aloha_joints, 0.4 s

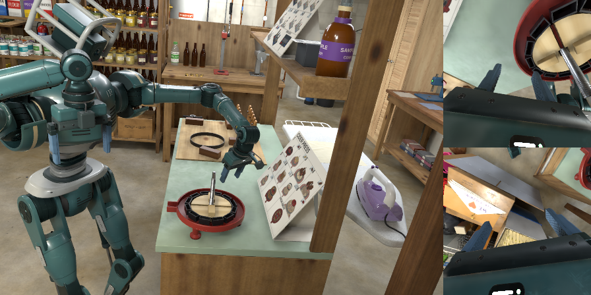R joints 133 54 -100 108 -58 105 -109, 372 -239 409, 0 0 -100, 26 97 0, 110. L joints 92 47 -102 79 -82 98 15, 473 320 151, -31 10 -95, -30 -95 0, 62. Torso joints 440. Base. Camera 1043 -725 798, -47 79 -41, 83 54 9
[1.605, 0.815, -1.776, 1.387, -1.430, 1.715, 0.260, 0.56, 2.313, 0.937, -1.748, 1.882, -1.018, 1.841, -1.899, 1.00, 0.440, 0.000, 0.000, 0.000]

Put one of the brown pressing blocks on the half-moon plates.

[1.608, 1.141, -1.819, 1.615, -1.374, 1.703, 0.475, 0.56, 2.312, 0.937, -1.749, 1.883, -1.020, 1.840, -1.899, 1.00, 0.441, 0.000, 0.000, 0.000]
